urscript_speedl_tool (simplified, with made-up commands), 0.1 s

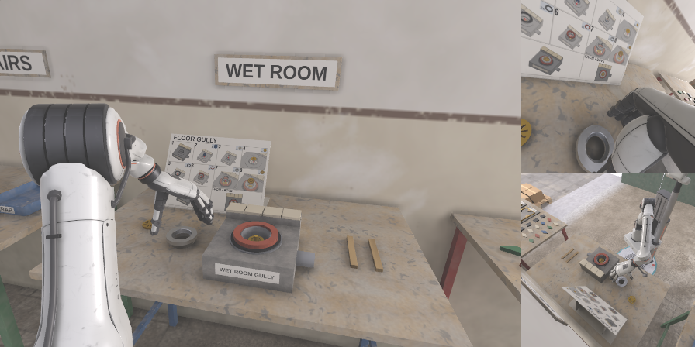R -239 477 827, 0 100 0, 82 0 57, 136, tips 21 -13 176, 30 142 179, 6 147 178, -18 147 173, -39 142 149. Base. Camera 548, 1 35 94, 100 -3 0

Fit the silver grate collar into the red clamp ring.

speedl(in_tool([-0.003, -0.001, 0.059, 0.00, 0.00, 0.00]), a=5)
rq_move(17)
set_thumb([-0.001, 0.061, -0.002])
set_index([-0.002, -0.045, 0.002])
set_middle([0.000, -0.061, 0.000])
set_ring([0.000, -0.052, 0.000])
set_little([0.007, -0.082, 0.048])
set_base([0.000, 0.000, 0.00])
